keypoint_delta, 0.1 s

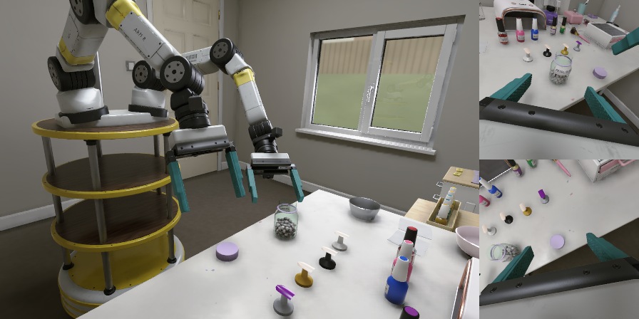R -44 220 474, 29 87 -40, -86 5 -51, 110. L 108 277 620, 11 47 -88, -99 0 -13, 110. Camera 337, 1 28 96, 100 -4 0

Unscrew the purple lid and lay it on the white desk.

R474478516515478482526487483 L497473524499510507499510507
